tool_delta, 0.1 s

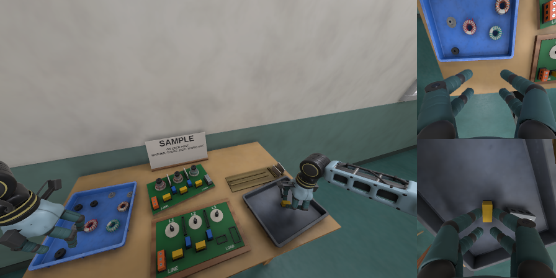R 347 555 316, 0 100 0, 7 0 100, 13, tips 19 -13 132, 19 16 132, -19 14 131, -19 -13 131. L -372 410 141, 0 100 0, 98 0 19, 44, tips 19 30 131, 19 -30 131, -19 -30 131, -19 31 131. Base. Camera 586, 0 58 81, 100 0 0

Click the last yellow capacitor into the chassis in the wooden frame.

R500500500500500500501t500499499i500500498m500496500r500504500 L500500500500500500501t500500500i500501500m500501500r500500500 B500500500
